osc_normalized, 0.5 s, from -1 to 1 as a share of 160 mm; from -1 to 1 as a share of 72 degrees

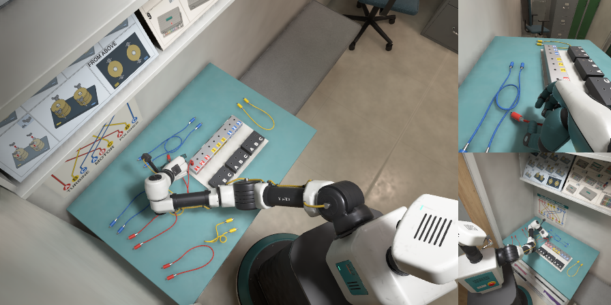R 370 -629 43, 9 -52 -85, -99 -17 0, 13, tips 17 27 106, 17 67 107, 6 43 75, -10 41 66, -21 39 60. Base. Camera 421 -103 1272, -21 -35 -91, -91 40 5

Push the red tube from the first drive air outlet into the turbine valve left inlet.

[0.009, -0.006, -0.005, 0.000, 0.000, 0.000, 0.74, 0.000, 0.000, 0.000, 0.000, 0.000, 0.000, 0.000, 0.000, 0.000, 0.000, 0.000, 0.000, -0.001, 0.000, -0.007, 0.000, 0.000, 0.000]
